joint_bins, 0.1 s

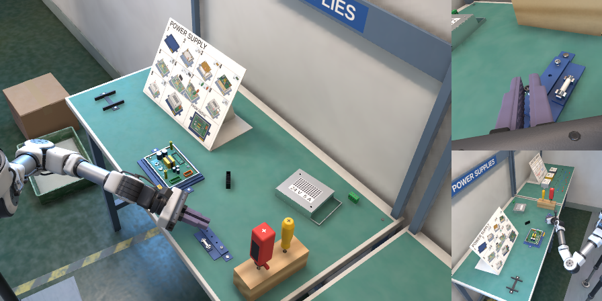R joints -72 62 105 134 152 36 -33, 709 -163 45, 67 -65 -36, -69 -72 0, 8. Torso joints 619. Base. Camera 374 -879 1094, 35 62 -70, 87 -49 0

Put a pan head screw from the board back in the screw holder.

126 125 128 128 126 129 133 1 128 128 128 128
